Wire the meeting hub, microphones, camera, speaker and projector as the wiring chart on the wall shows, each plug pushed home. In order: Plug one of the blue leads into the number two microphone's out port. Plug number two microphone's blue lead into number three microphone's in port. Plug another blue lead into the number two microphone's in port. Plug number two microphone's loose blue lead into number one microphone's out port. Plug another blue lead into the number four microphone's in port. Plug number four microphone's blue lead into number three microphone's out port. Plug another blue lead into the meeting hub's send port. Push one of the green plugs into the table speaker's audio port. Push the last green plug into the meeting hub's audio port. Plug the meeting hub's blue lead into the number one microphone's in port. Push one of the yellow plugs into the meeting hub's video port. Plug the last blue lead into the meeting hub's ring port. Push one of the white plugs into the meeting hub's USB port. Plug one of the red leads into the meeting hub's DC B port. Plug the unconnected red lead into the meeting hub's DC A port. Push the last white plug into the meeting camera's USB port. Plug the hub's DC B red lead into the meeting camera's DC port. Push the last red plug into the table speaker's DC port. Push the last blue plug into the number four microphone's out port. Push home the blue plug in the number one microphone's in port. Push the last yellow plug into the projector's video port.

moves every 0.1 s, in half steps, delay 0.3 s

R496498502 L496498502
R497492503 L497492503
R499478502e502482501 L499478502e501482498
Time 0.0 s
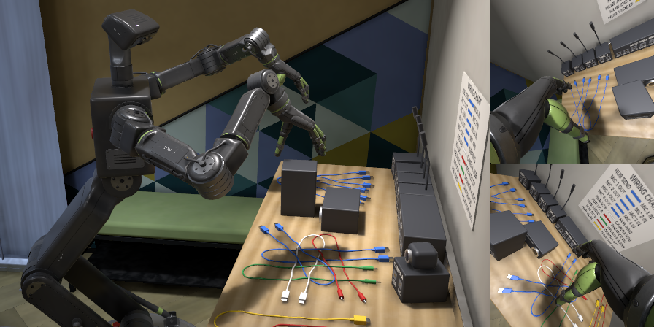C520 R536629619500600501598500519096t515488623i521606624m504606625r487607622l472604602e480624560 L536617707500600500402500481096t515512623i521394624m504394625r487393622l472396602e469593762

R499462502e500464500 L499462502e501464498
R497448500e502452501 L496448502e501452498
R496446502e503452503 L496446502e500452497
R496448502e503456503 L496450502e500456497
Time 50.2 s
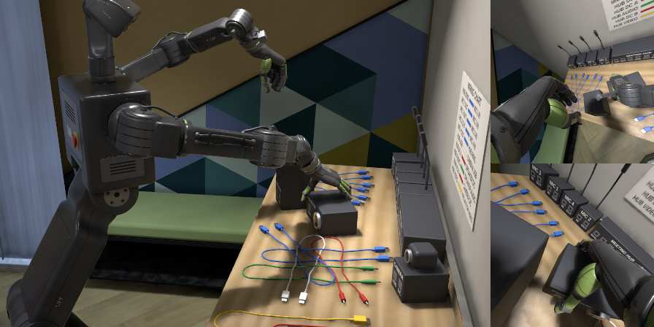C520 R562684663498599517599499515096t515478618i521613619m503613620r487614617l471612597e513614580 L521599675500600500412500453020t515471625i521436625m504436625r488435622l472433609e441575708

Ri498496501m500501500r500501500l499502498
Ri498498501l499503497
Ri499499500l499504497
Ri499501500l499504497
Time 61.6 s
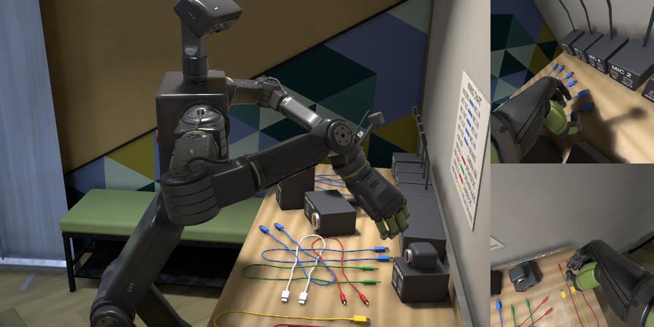C520 R573628510526584548564522426004t516541621i521557623m504562624r488565622l473567609e478596468 L586680684518598492453502411016t517475607i517432607m506457574r490460566l478461560e516613720

hold
hold
hold
hold
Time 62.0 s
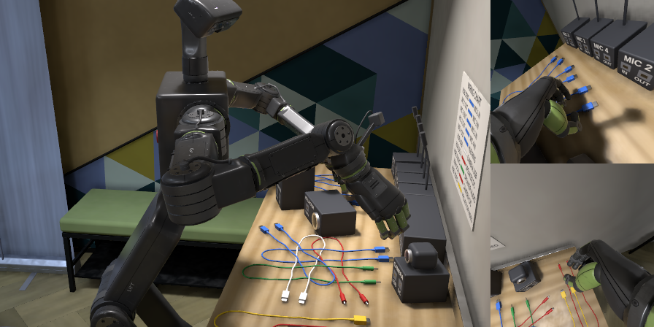C520 R573628510526584548564522426018t515531624i521564625m504564625r488565622l473567609e478596468 L587691689521597492457501410016t517475607i517431607m506457574r490460566l478461560e514617720

hold
hold
L499498502
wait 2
L511510496500502500500t500497499i500502499r500500499l500500499
L522522493500504500500t500492497i501507497m500500497r500500498l500500498
L528534490500506500500t500496499i500503499m500500499r500500499l500500499
L525538490500506500500t501492498i501507498m500500497r500499498l501500498
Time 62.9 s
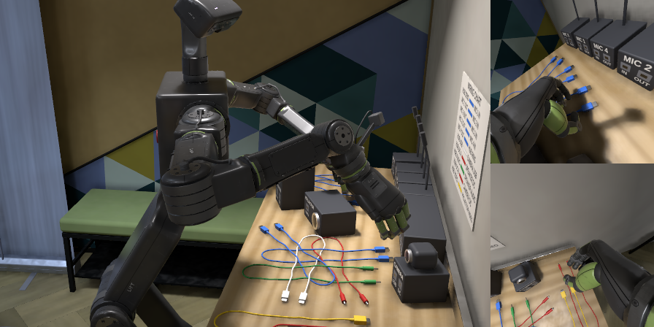C520 R573628510526584548564522426019t515530624i521564625m504564625r488565622l473567609e478596468 L587691689521597492457502410016t517475607i517432607m506457574r490460566l478461560e514617720

L515534492t500504502i499497502m500500502r500500501l501500501
L504526498
L499522502
L497520500
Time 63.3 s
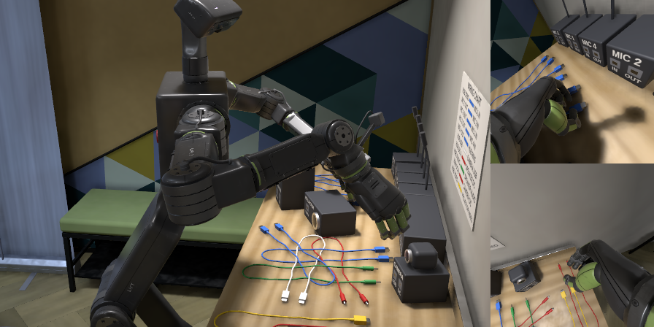C520 R573628510526584548564522426019t515530624i521564625m504564625r488565622l473567609e478596468 L593698686520598491453501412005t518467605i518437606m506457572r490460564l479461558e518621716

Lt500501500
L499504502
hold
hold
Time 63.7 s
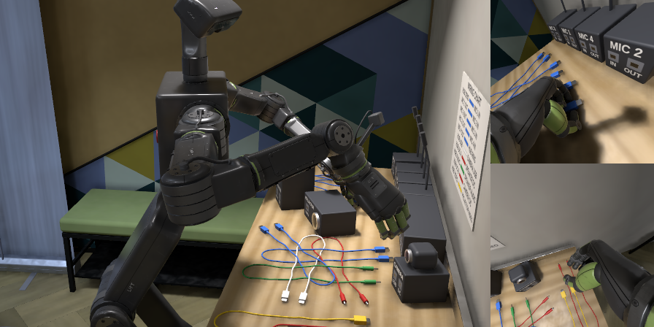C520 R573628510526584548564522426019t515530624i521564625m504564625r488565622l473567609e478596468 L593702686520597491453502412013t517473606i517433608m506457574r490460566l479461559e519623714

hold
Lt501496501i501505500
hold
Li501505500
Lt500497500i500505500
L497502503i500505500
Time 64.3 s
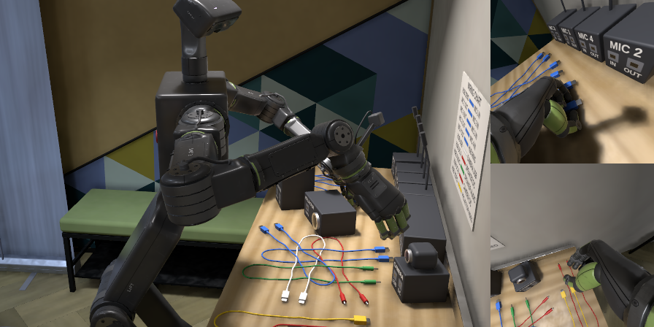C520 R573628510526584548564522426019t515530624i521564625m504564625r488565622l473567609e478596468 L593703686520597491453501412011t517472606i518435608m506457574r490460566l479461559e519623714

Lt500502500i500505500
Lt500499499i500503498
Lt501492497i502508496m500500497r500499498l500500498
Lt501485494i502512492r500500497
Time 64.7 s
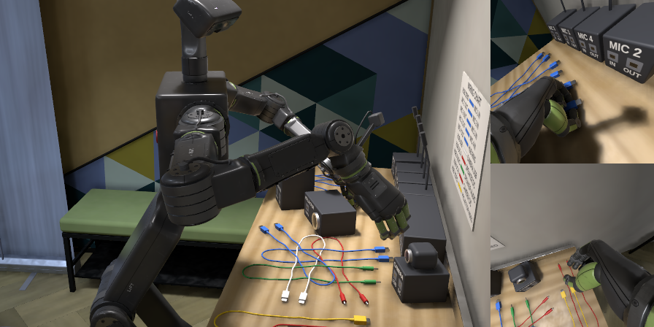C520 R573628510526584548564522426019t515530624i521564625m504564625r488565622l473567609e478596468 L593703686520597491453501412005t518469606i518440608m506457574r490460566l479461559e519623714

Lt501484493i503514491m500500497l501500497
Lt501483492i503516490m500500497r500500497
Li504517490m500500497r500500497l501499497
Lm500500497r500500497
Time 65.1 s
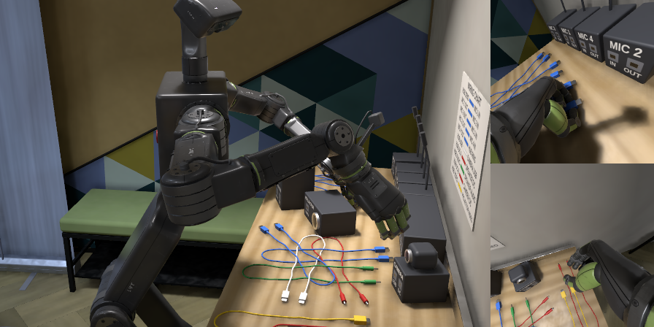C520 R573628510526584548564522426019t515530624i521564625m504564625r488565622l473567609e478596468 L593703686521597491453502412004t518468606i518441608m506457572r490460564l479461558e519623714

Lm500500497r500500497l500500498
Lm500500497r500500497l500500498
hold
Lm500500497r499499498l500499498
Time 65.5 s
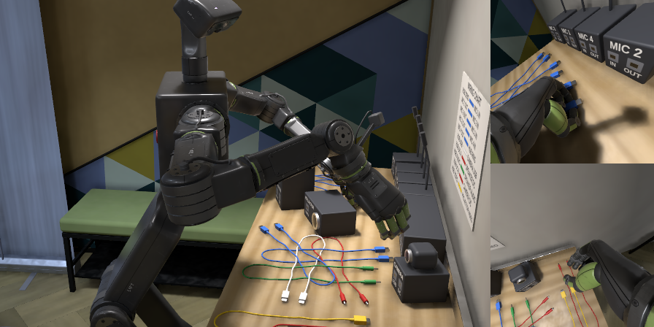C520 R573628510526584548564522426019t515530624i521564625m504564625r488565622l473567609e478596468 L593702686521597491453502412004t518467606i518441608m506457568r490460560l479460555e519623714

hold
hold
Lm500499499r500499499l500499499
hold
hold
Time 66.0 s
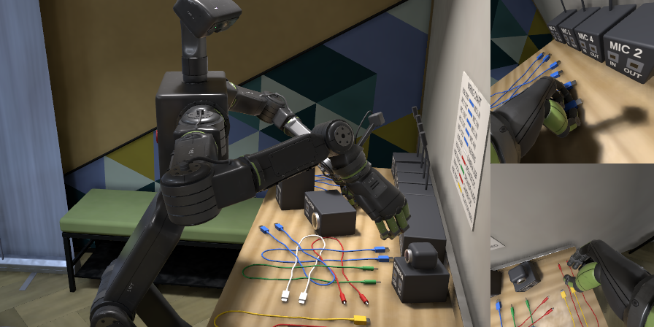C520 R573628510526584548564522426019t515530624i521564625m504564625r488565622l473567609e478596468 L593702686521597491453502412004t518467606i518441608m506457564r490459557l479459552e519623714

L496488502m500499499r500499499
L498472499500498500500
L508450491501492498500t501485492i503515491r500499499
L517440478500484500500t500490494i502511493r500499499
L528440458500472500500t500493496i502509495
L538450451500462500500
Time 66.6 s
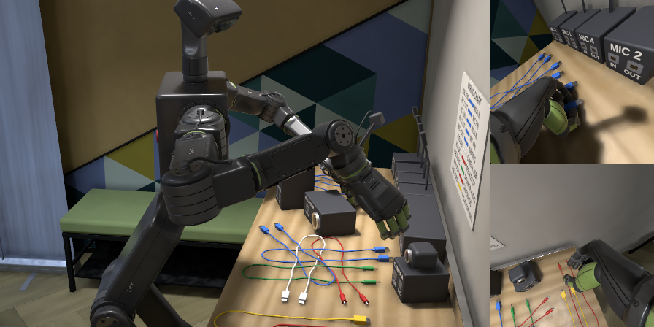C520 R573628510526584548564522426019t515530624i521564625m504564625r488565622l473567609e478596468 L593700686521597491454502411004t518467607i518441609m506455562r490458556l478458551e519622714

L535484456500470500500t500492496
L526520473500482500500t500493496
L515534489500492500500
L507526498
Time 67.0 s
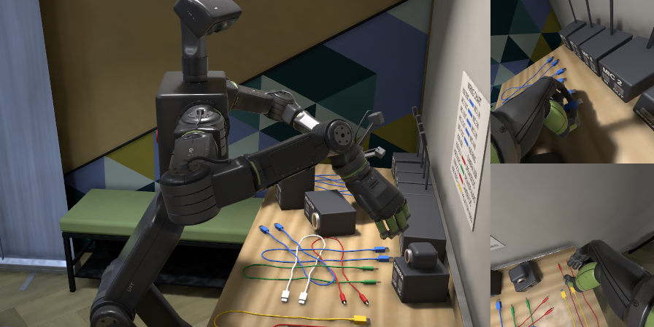C520 R573628510526584548564522426019t515530624i521564625m504564625r488565622l473567609e478596468 L599689679522597495471502404004t518467606i519441609m506455562r490457556l478458551e528621707

L500514503
hold
hold
hold
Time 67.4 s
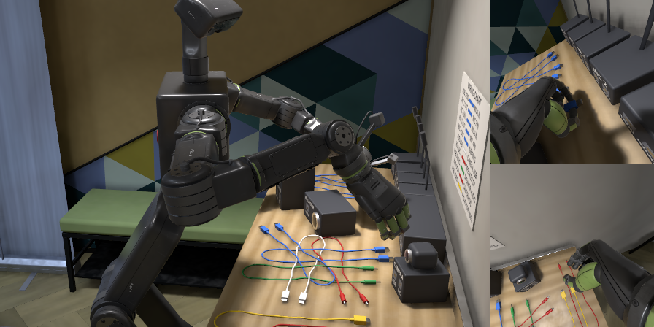C520 R573628510526584548564522426019t515530624i521564625m504564625r488565622l473567609e478596468 L603694675522597497480502402004t518467606i519441609m506455562r490457556l478458551e532624699

hold
hold
L514496499500498500500t501489494i502513492m500500501r500500501
L531494495500496500500t502487493i503515491
L540492490500494500500t502485492i503516490r499500500
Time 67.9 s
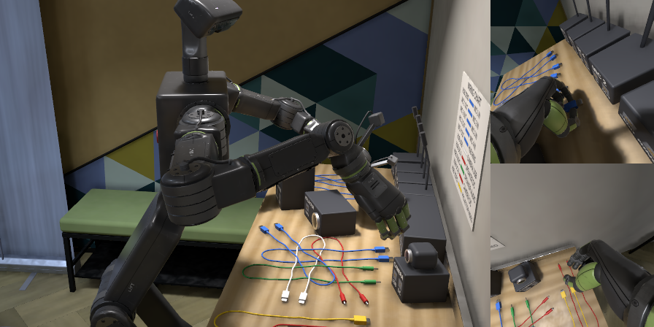C520 R573628510526584548564522426019t515530624i521564625m504564625r488565622l473567609e478596468 L604694675522597497479502402004t518467606i519441609m506455562r490457556l478458551e532625699

L542494491500494500500
L535496493
L524496497
L511496499
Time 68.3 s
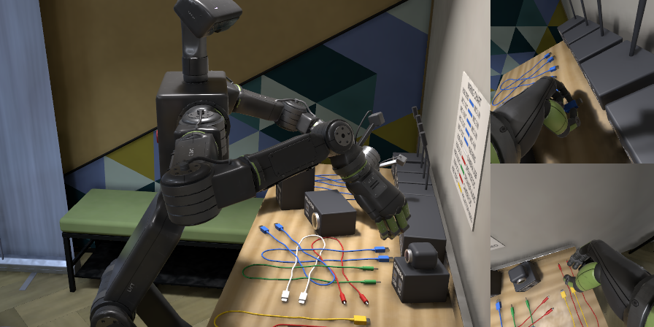C520 R573628510526584548564522426019t515530624i521564625m504564625r488565622l473567609e478596468 L610694673522597498483502402004t518467607i518441609m506455563r490457556l478458551e535624693

hold
L499498502
hold
hold
